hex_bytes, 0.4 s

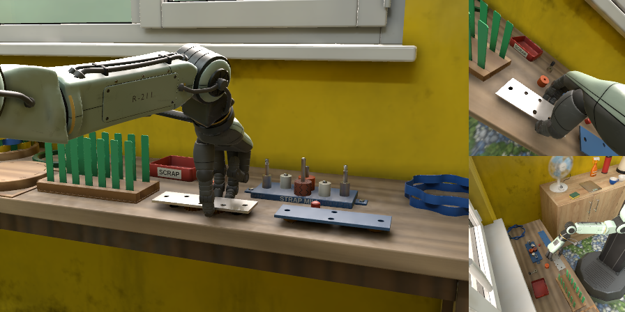R -31 282 864, -2 100 2, 33 -1 94, 50, tips 20 20 149, 30 90 150, 8 90 150, -13 52 68. Camera 304, 0 23 97, 100 0 0

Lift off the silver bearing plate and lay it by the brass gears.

80080080080080080089C7F377280D80385F80D80585E80F800800800
